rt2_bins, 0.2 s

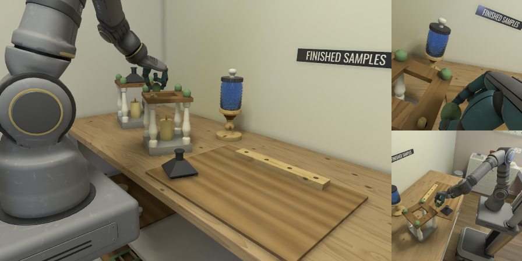R 454 271 1058, 23 35 -91, 85 -53 1, 13, tips 13 22 104, 13 56 105, 6 38 53. Base. Camera -38 -480 1199, 63 72 -30, 76 -65 2

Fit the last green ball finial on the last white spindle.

0 126 131 128 128 128 130 255 128 128 128 128 128 128 128 128 128 128 128 128
